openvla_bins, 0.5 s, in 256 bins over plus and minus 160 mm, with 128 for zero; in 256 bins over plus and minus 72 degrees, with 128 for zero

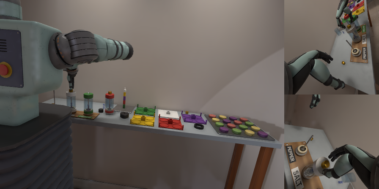R -431 -42 968, -8 97 24, -31 -25 92, 34, tips 13 16 104, 20 63 105, 5 62 105. L -687 -96 974, -8 97 24, -72 11 -68, 68, tips 13 1 104, 20 -80 106, 5 -80 105. Base. Camera 1244, 8 -97 -24

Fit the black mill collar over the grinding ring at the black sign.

194 118 124 129 119 126 109 128 128 128 128 128 128 128 128 128 128 128 128 128 128 128 216 128 128 128 128 128 128 128 128 128 128 128 128
